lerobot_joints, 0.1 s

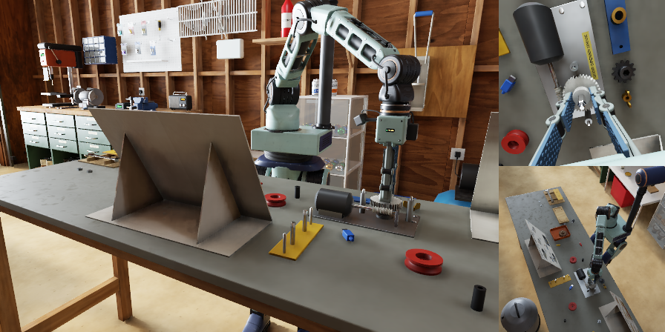R joints -34 48 19 78 -16 57 -30, 444 426 70, 0 1 -100, -100 7 0, 31. Torso joints 366. Base. Camera 1291 471 322, -87 -43 -24, -44 90 0
{"j1.pos": -33.9, "j2.pos": 47.5, "j3.pos": 19.2, "j4.pos": 77.6, "j5.pos": -16.3, "j6.pos": 57.5, "j7.pos": -30.0, "grip.pos": 22, "t1.pos": 366.1, "forward.pos": 0.0, "left.pos": 0.0, "turn_left.pos": 0.0}

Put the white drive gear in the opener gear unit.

{"j1.pos": -33.9, "j2.pos": 47.9, "j3.pos": 19.0, "j4.pos": 77.8, "j5.pos": -16.5, "j6.pos": 56.8, "j7.pos": -29.9, "grip.pos": 0, "t1.pos": 366.1, "forward.pos": 0.0, "left.pos": -0.1, "turn_left.pos": 0.0}
